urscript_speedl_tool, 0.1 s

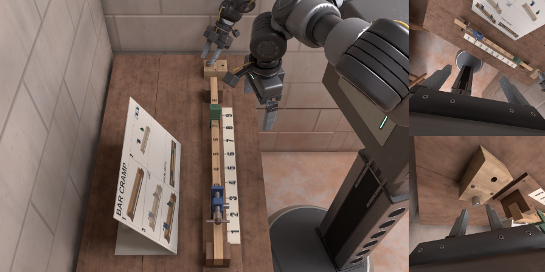R 21 1165 1264, -42 80 -42, 70 0 -71, 41. L 129 740 639, 0 100 0, -30 0 95, 110. Base. Camera 1251, 0 80 60, 100 -1 0

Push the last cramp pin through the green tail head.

speedl(in_tool([0.032, 0.009, 0.044, 0.01, -0.01, -0.06]), a=5) # right
rq_move(161) # right
speedl(in_tool([0.000, 0.000, 0.000, 0.00, 0.00, 0.00]), a=5) # left
rq_move(0) # left
set_base([0.000, 0.000, 0.00])
